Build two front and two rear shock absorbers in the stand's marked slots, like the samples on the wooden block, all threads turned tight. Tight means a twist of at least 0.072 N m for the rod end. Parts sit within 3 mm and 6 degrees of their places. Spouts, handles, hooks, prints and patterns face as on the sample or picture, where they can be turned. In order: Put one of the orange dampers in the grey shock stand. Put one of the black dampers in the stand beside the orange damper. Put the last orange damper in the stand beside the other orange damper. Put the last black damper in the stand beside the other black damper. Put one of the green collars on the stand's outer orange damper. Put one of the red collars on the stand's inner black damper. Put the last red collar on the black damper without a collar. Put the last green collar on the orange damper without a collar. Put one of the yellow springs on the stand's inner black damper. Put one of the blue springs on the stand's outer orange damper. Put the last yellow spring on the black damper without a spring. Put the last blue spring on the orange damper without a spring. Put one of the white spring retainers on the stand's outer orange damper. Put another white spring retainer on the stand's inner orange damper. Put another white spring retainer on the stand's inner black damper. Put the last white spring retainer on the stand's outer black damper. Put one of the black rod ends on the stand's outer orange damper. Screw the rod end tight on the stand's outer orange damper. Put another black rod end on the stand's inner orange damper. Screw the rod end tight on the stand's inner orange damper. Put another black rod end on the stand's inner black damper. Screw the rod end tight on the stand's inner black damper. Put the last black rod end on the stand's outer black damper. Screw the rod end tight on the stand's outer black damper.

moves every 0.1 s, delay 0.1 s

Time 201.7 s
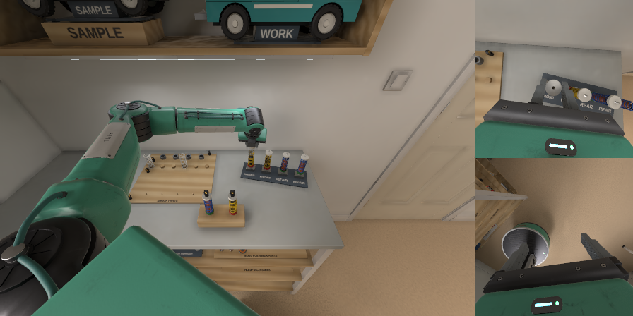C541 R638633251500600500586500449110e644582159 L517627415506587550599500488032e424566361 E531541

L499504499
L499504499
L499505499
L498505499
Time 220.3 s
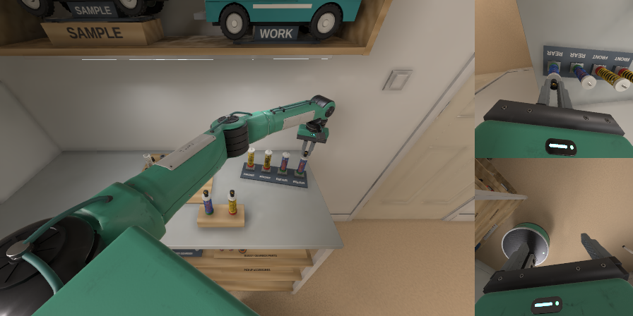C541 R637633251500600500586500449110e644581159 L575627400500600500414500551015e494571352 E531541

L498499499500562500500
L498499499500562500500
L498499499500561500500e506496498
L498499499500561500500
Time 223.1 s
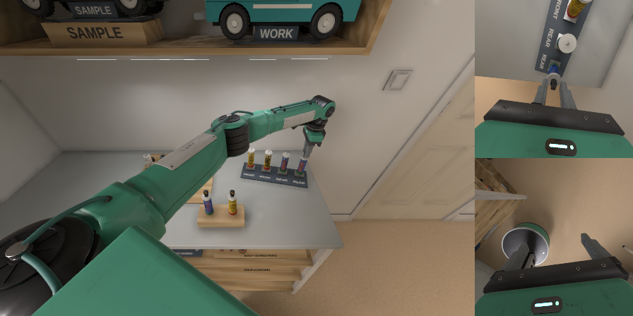C541 R637633251500600500586500449110e644581159 L575627400500600500484500599025e494571352 E531541

L498499500500438500500
L498499498500438500500
L498499499500438500500e503501498
L498499499500438500500
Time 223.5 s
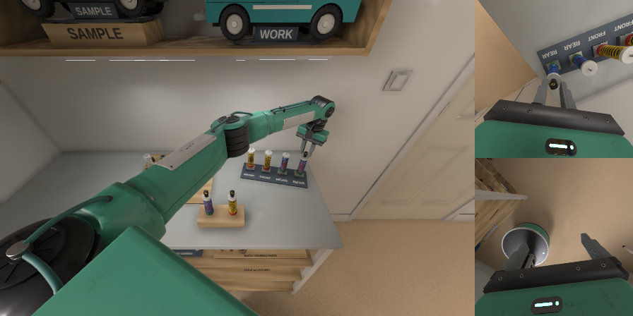C541 R637633251500600500586500449110e644582159 L575628400500600500413500549025e494572352 E531541

L499499499500439500500
L499499499500438500500e505501497
L498499499500438500500
L498498500500438500500
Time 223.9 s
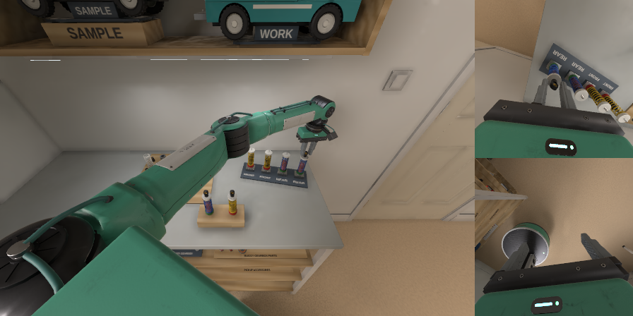C541 R637633251500600500586500449110e644581159 L575627400500600500407500462025e494572352 E531541

L498499499500441500500
L498499499500451500500e504499498
L498499499500464500475
L499498500500480500500
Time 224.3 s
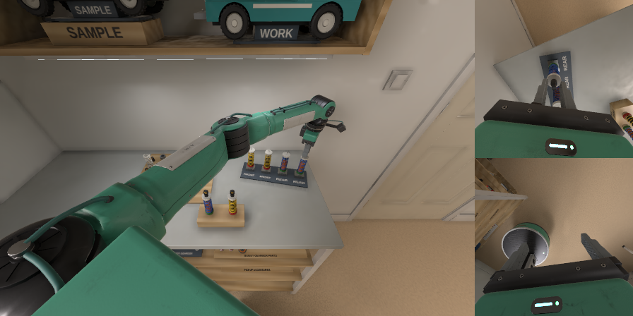C541 R637633251500600500586500449110e644581159 L575627400500600500460500408025e494572352 E531541

L499500499
hold
L498499499500505500500
L498499499500525499500
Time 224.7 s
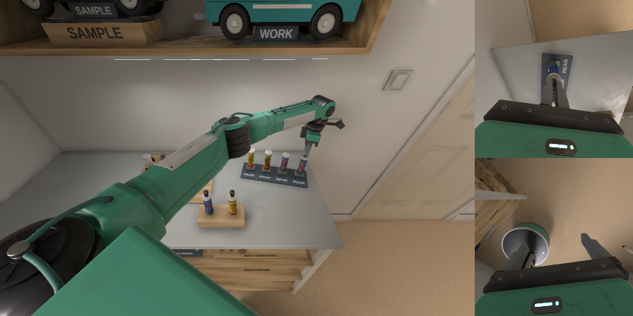C541 R637633251500600500586500449110e644582159 L575627400500600500470499405007e495572352 E531541

L498499499500548499500
L498499499500559499500
L498499499500561500500e505496498
L498499499500562500500
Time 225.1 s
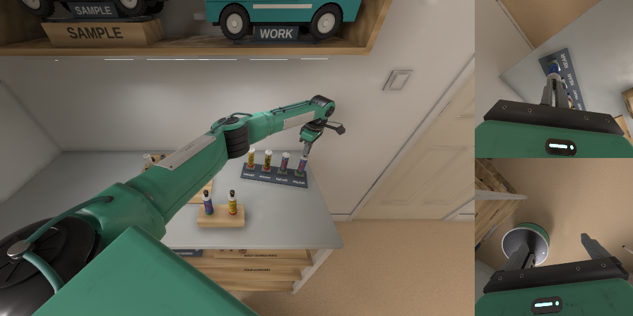C541 R637633251500600500586500449110e644582159 L575627400500600500417500444007e494572352 E531541

L498499499500562500500
L498499499500562500500
L498499499500562500500e505497498
L498499499500562500500
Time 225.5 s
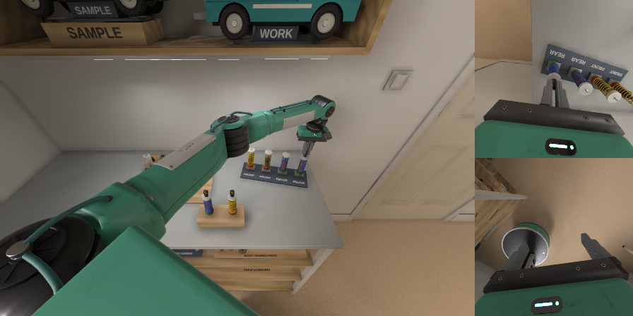C541 R637633251500600500586500449110e644581159 L575627400500600500405500530007e494571352 E531541

L498499499500562500500
L498499499500562500500
L498499499500562500500e505497498
L498499499500561500500
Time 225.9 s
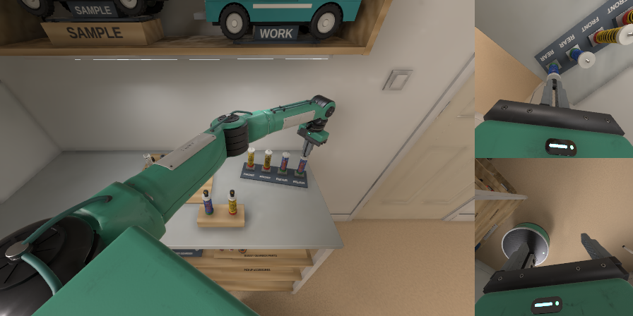C541 R637633251500600500586500449110e644581159 L575627400500600500465500594007e494571352 E531541

L498499499500561500500
L498500499500561500500
L498500499500562500500
L498500499500562500500e505497498
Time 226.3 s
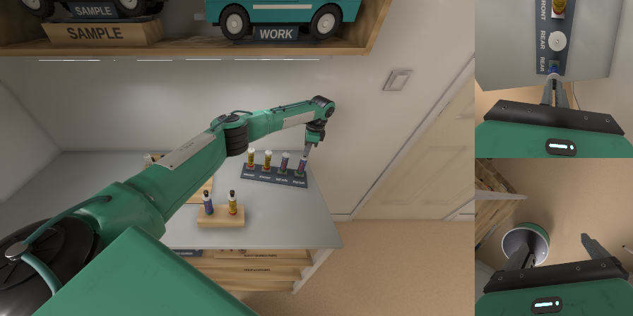C541 R637633251500600500586500449110e644582159 L575628400500600500550500586007e494571352 E531541

L498500500500562500500
L498500500500562500500
L498500499500560500500
L498500499500549500500
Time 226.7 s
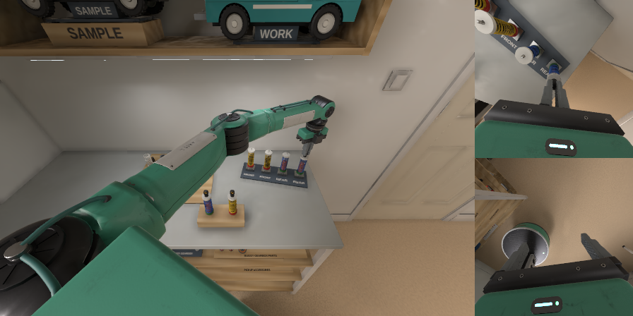C541 R637633252500600500586500449110e644582159 L575627400500600500599500514007e494570353 E531541

L498499500500536500518
L498499499500520500500
L499499499
hold
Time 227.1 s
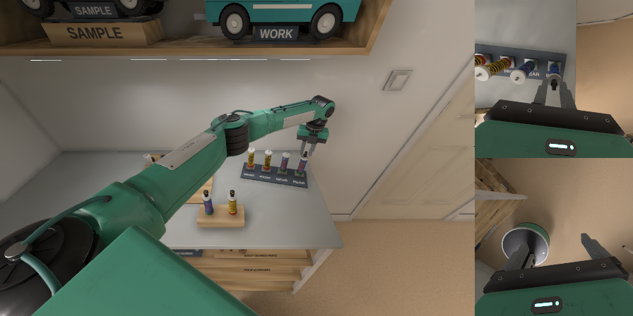C541 R637633251500600500586500449110e644582159 L575628400500600500595500470025e494570352 E531541

hold
hold
L498499499500475500500e504497498
L498499499500450500500
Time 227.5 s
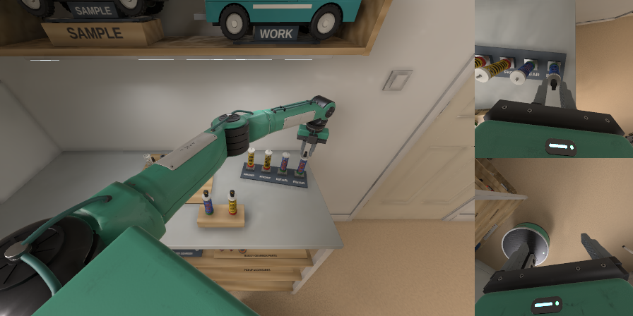C541 R637633251500600500586500449110e644581159 L575628400500600500598500483025e494570352 E531541

L498498500500439500500
L498499499500439500500
L498499499500439500500e504500498
L498499499500438500500
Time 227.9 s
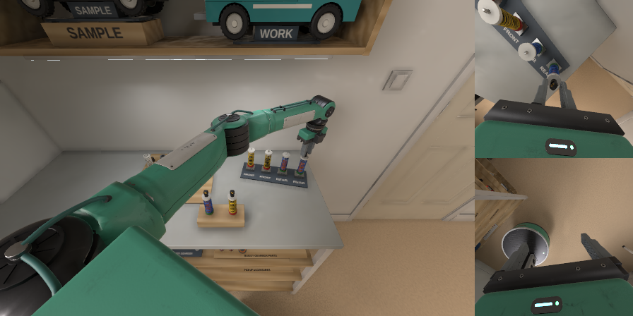C541 R637633251500600500586500449110e644581159 L575628400500600500575500566025e494570352 E531541

L498499499501438500500
L498499499500439500500
L498499499500438500500e505499498
L499499499500438500500
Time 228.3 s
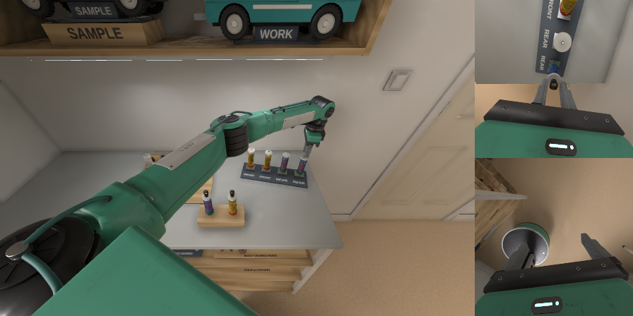C541 R637633251500600500586500449110e644582159 L575628400500600500496500600025e494571352 E531541

L499499499500438500500
L498499499500439500500
L498499499500438500500e505500498
L498499499500438500500
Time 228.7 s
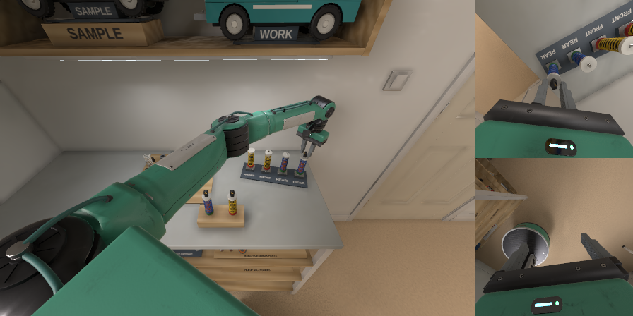C541 R637633251500600500586500449110e644582159 L575628400500600500419500559025e494571352 E531541

L498499499500438500500
L498499499500438500500
L499499499500438500500e505502496
L499499499500438500500
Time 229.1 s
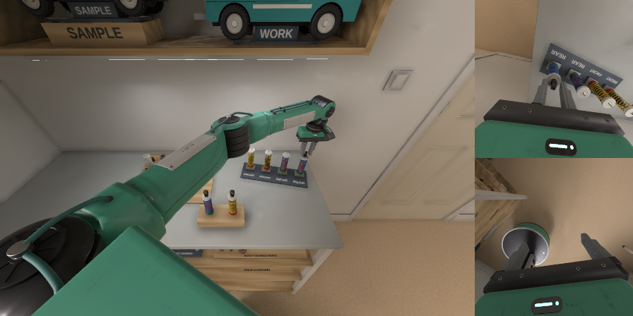C541 R637633251500600500586500449110e644581159 L575628400499600500404499473025e494572352 E531541

L498499499500439500500e504499498
L498499499500441500500
L498498500501451500500
L498499499500464500475
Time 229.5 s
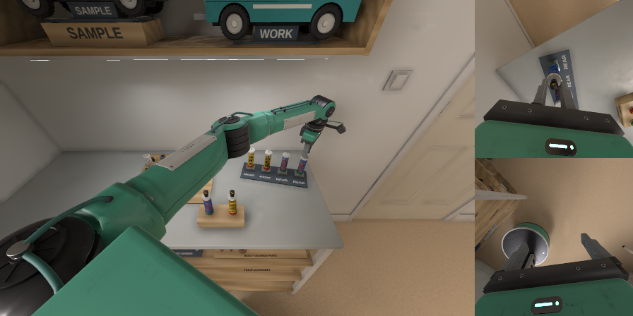C541 R637633251500600500586500449110e644582159 L575627400500600500454500411025e495572352 E531541

L498500499500480499500
hold
L498499500
L498499500500505500500
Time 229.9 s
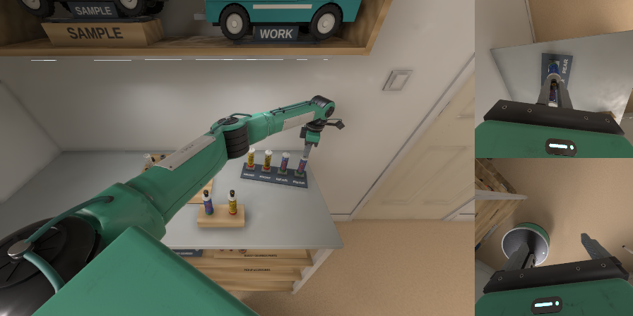C541 R637633251500600500586500449110e644582159 L575628400500600500471500404016e494573352 E531541

L498499499500525500500
L499499499500547500500e504496497
L499499499500559500500
L498499499500562499500
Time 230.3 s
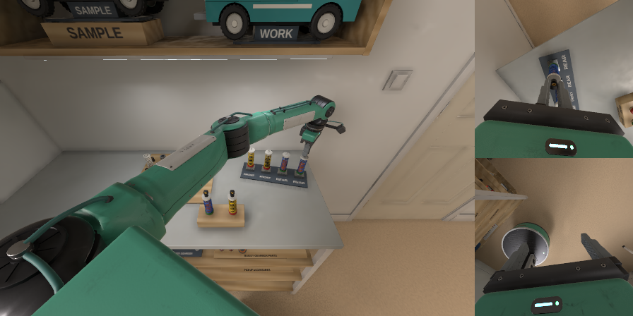C541 R637633251500600500586500449110e644582159 L575627400500600500424499435016e495572352 E531541

L498499499500562499500
L498499500500562499500e503498498
L499499499500562500500
L499499499500562500500
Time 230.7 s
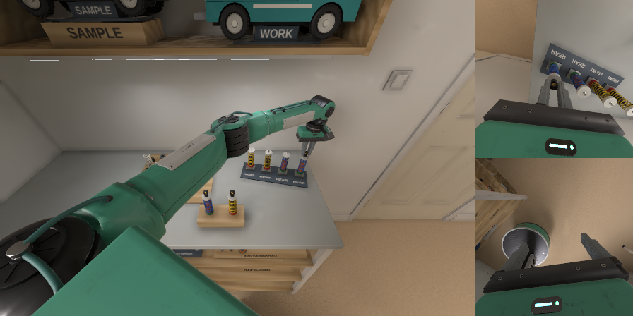C541 R637633251500600500586500449110e644582159 L575628400500600500402500520016e494572352 E531541

L499499499500562500500
L498499499500561499500e504497500
L498499499500562499500
L498499499500562500500
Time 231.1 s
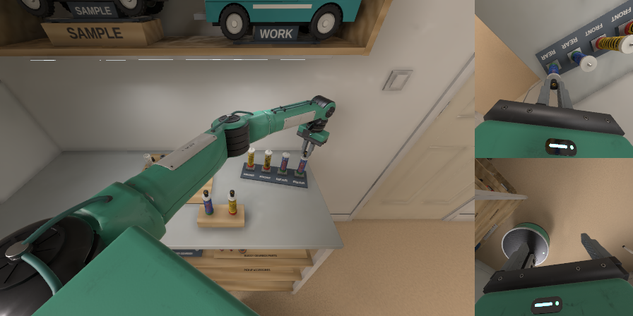C541 R637633251500600500586500449110e644582159 L575627400500600500454500589016e494571352 E531541

L498499499500562500500
L498499499500562500500e504498498
L498499499500562500500
L498499499500562500500
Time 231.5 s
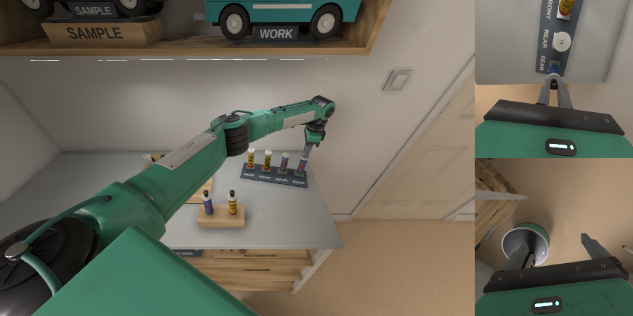C541 R637633251500600500586500449110e644582159 L575628400500600500541500591016e494571352 E531541

L498499499500561500500
L498499499500562500500e504499498
L498499499500562500500
L498499499500560500500
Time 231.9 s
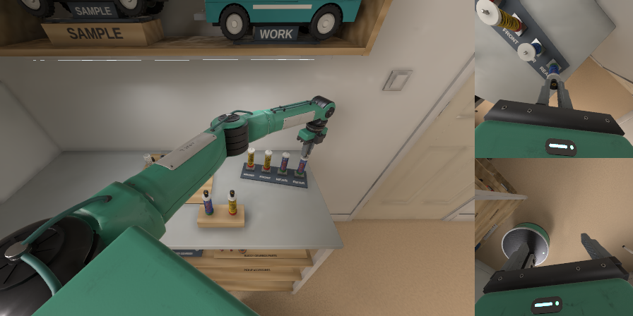C541 R637633251500600500586500449110e644582159 L575628400500600500597500525016e494570352 E531541

L498499500500549500500e506497498
L498499499500536500510
L498499499500520500500
hold
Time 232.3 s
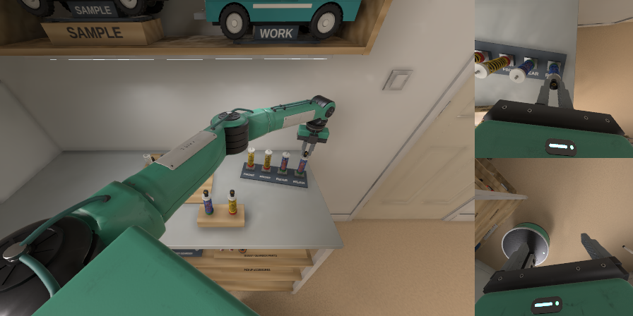C541 R637633251500600500586500449110e644581159 L575627400500600500596500471026e494569353 E531541

hold
hold
hold
L498499499500475500500
L498499499500450500500
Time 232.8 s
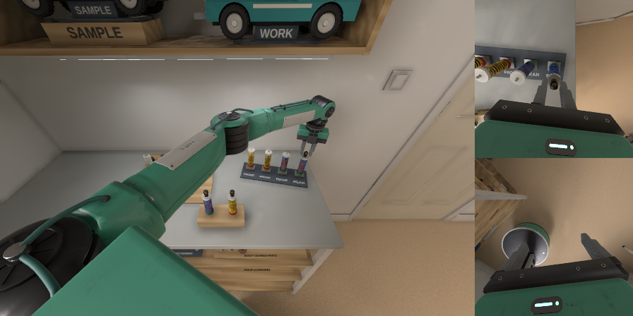C541 R637633251500600500586500449110e644581159 L575627400500600500598500483026e494569353 E531541

L498499500500439500500
L499499500500439500500e505501496
L499499499500438500500
L498499499500438500500e504499498
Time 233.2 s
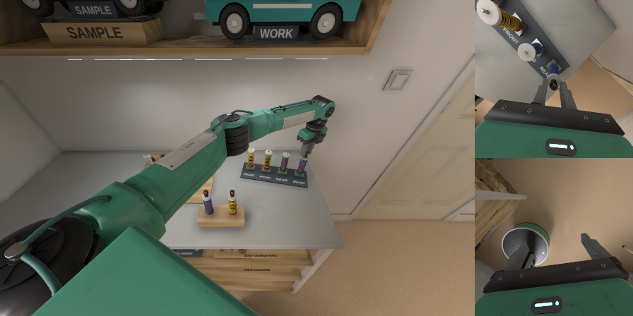C541 R637633251500600500586500449110e644581159 L575628400500600500576500565026e494570352 E531541

L498499499500438500500
L498498499500438500500
L498499499500438500500
L498499499500438500500e505500498
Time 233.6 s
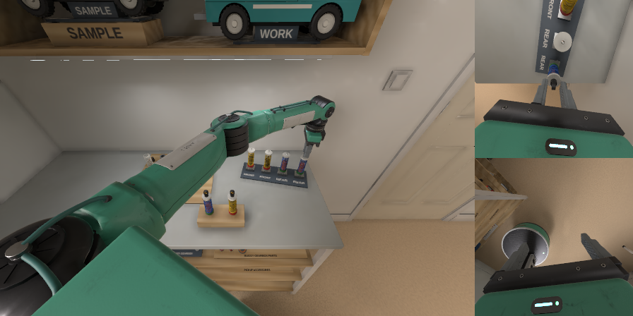C541 R637633251500600500586500449110e644582159 L575628400500600500496500600026e494571352 E531541

L498499499500438500500
L498499499500439500500
L498500499500438500500
L499499499500438500500e506500497
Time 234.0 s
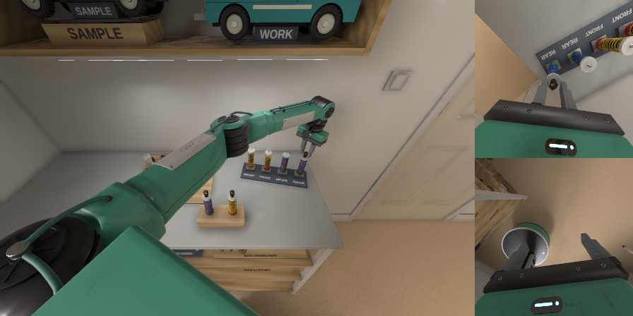C541 R637633251500600500586500449110e644582159 L575628400500600500419500559026e494572352 E531541

L499499499500438500500
L498498499500438500500
L498499499500438500500e503501497
L498499500500438500500
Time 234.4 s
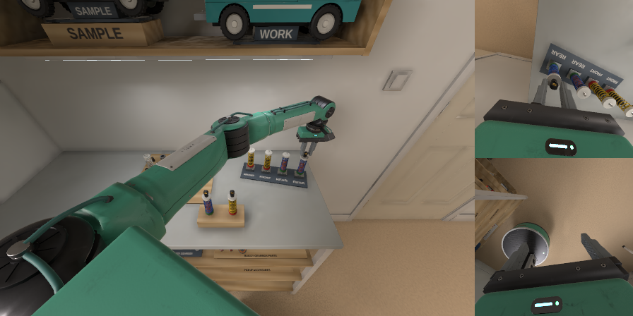C541 R637633251500600500586500449110e644582159 L575628400500600500404500474026e494572352 E531541

L498499500500438500500
L498499499500440500500
L498499499500451500500e503498498
L498499499500465500475
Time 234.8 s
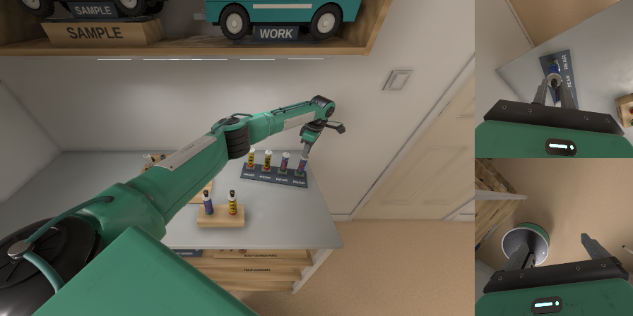C541 R637633251500600500586500449110e644581159 L575628400500600499455499411026e495572352 E531541

L498498499501481500500
L499499499500493499500
L499499499500499499500
L498499499500504500500
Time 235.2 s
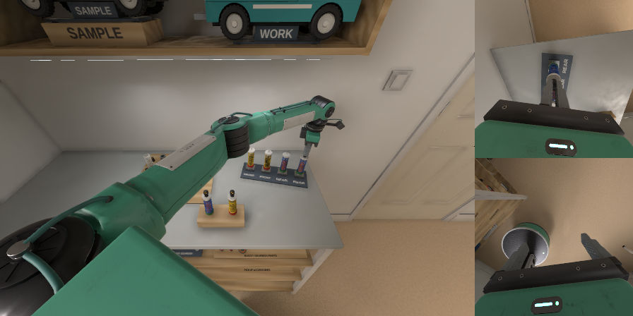C541 R637633251500600500586500449110e644582159 L575628400500600500471500404007e494572352 E531541

L498499499500525500500
L499499499500548500500
L499499499500560499500
L498499499500562499500
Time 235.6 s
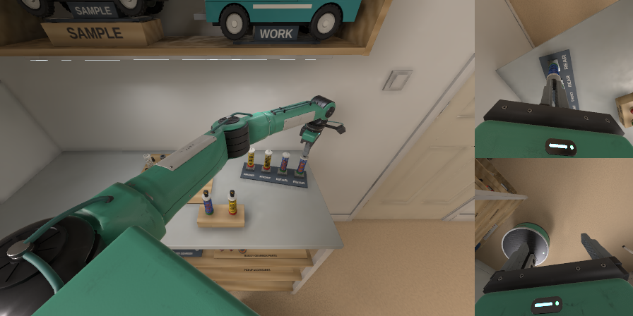C541 R637633251500600500586500449110e644582159 L575628400500600500423500436007e494572352 E531541

L498499499500562499500e504496500
L498499499500562500500
L498499499500561500500
L498499499500561500500
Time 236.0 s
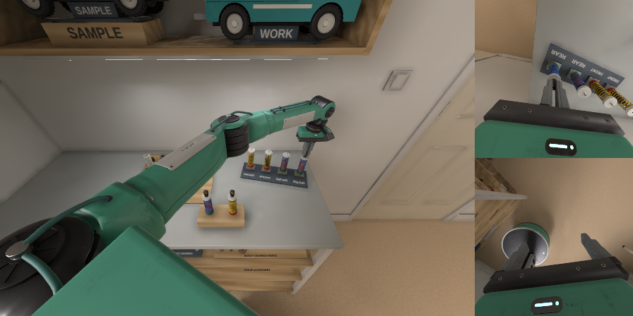C541 R637633251500600500586500449110e644582159 L575628400500600500402500519007e494571352 E531541

L498499499500562500500
L498499499500562500500e506498498
L498499499500562500500
L498499499500561500500
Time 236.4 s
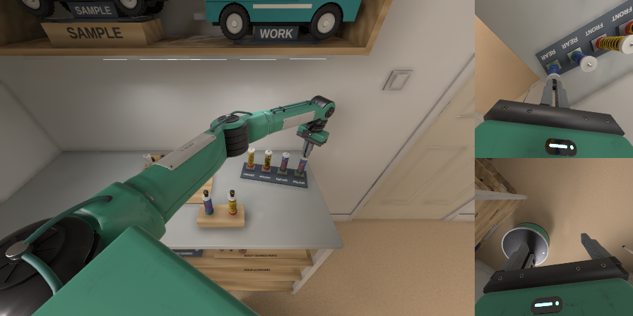C541 R637633251500600500586500449110e644581159 L575628400500600500454500589007e494571352 E531541

L498499499500562500500e505497498
L498499499500562500500
L498499499500562500500
L498499500500561500500
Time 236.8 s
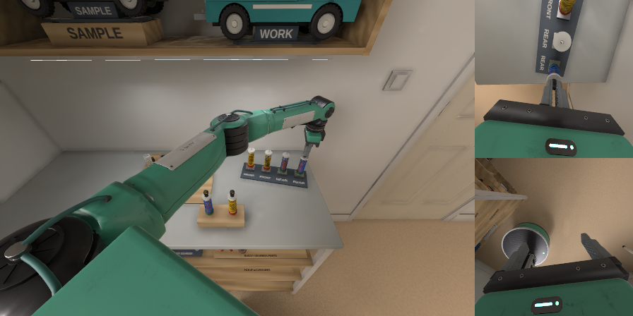C541 R637633251500600500586500449110e644582159 L575628400500600500541500591007e494571353 E531541

L498499500500561500500
L498499499500562500500e506496498
L498499499501562500500
L498499499501560500500
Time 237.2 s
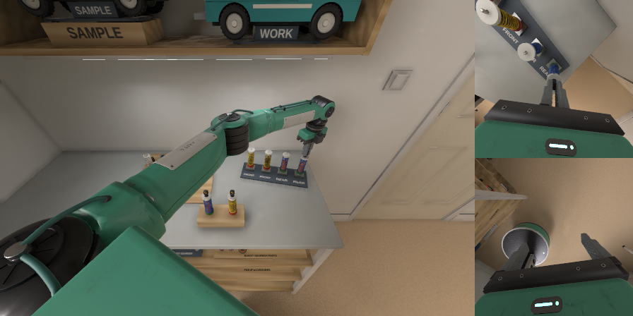C541 R637633251500600500586500449110e644581159 L575627400500600500597500525007e494569353 E531541

L498499499500549500500
L498499500500536500500
L498499500500521500500
L498499499500509500518
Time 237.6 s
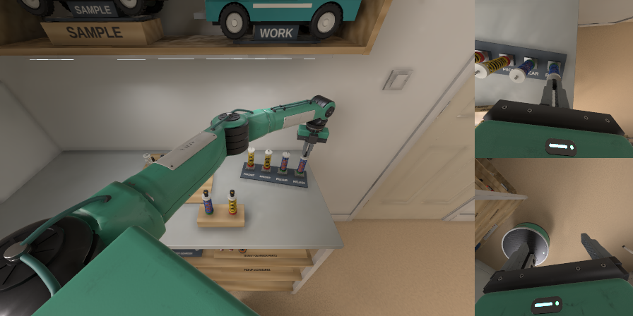C541 R637633251500600500586500449110e644581159 L575627400500600500596500471007e494570352 E531541

hold
hold
hold
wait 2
L499499499500476500500
